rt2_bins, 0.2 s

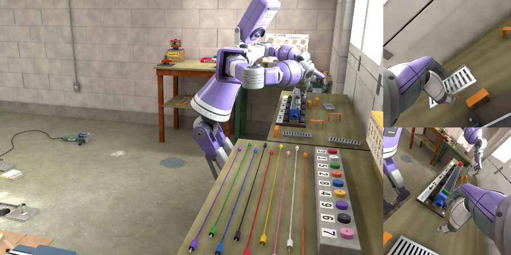R 383 -170 1028, 1 2 -100, -4 100 2, 65, tips 15 7 125, 24 87 125, 7 87 125, -10 40 66. L 489 366 1002, 1 0 -100, -100 3 -1, 47, tips 15 -14 124, 23 -77 125, 6 -77 125, -10 -43 56. Base. Camera 400 -2085 1499, -28 91 -31, 96 29 0

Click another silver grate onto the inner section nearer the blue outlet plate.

0 131 94 115 127 129 127 77 128 128 128 128 128 128 128 128 128 128 128 128 97 147 128 129 128 130 169 128 128 128 128 128 128 128 128 128 128 128 128 128 128 128
